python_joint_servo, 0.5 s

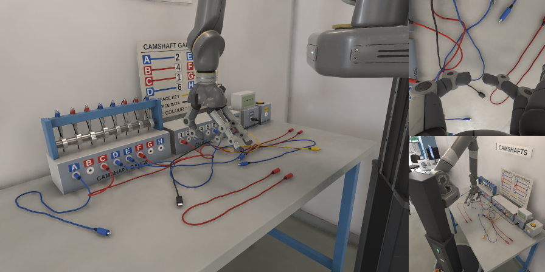R joints 26 43 16 132 -71 14 -109, 434 -63 971, 3 0 -100, -93 36 -3, 20, tips 0 -23 158, 30 125 157, 0 21 160, -30 125 157. Torso joints 985. Base. Camera 230 698 1255, 25 -91 -33, -97 -25 -4
arm.servo_j([0.446, 0.755, 0.286, 2.298, -1.240, 0.239, -1.902])
arm.gripper.move(0.020)
arm.move_thumb(0.000, -0.023, 0.158)
arm.move_index(0.030, 0.125, 0.157)
arm.move_middle(0.000, 0.021, 0.160)
arm.move_ring(-0.030, 0.125, 0.157)
torso.move(0.985)
base.move(0.000, 0.000, 0.000)

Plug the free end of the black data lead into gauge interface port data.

arm.servo_j([0.282, 0.851, 0.450, 2.184, -1.257, 0.427, -2.151])
